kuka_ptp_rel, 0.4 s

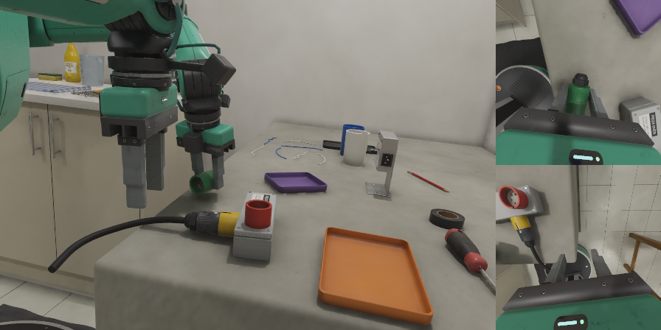R joints 55 101 -54 138 93 -85 66, 342 -435 946, 4 -1 -100, -46 -89 -1, 50. L joints 98 -9 -109 87 -91 78 -48, 500 -159 858, 18 12 -98, 59 -81 1, 39. Torso joints 573. Camera 290 -872 1106, 37 89 -27, 93 -36 8

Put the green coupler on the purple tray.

L: PTP_REL {A1 0.41, A2 2.31, A3 0.99, A4 -5.20, A5 -0.07, A6 -0.81, A7 -16.24}
L: GRIP(0.0)
